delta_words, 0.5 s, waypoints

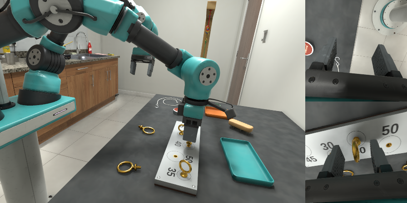R 137 262 480, 0 100 1, -32 1 -95, 50. L -44 130 767, -10 92 -37, -96 0 27, 67. Camera 331, 2 33 95, 100 -6 0

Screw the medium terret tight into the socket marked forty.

R up 5 away 1 ccw 56 L right 0
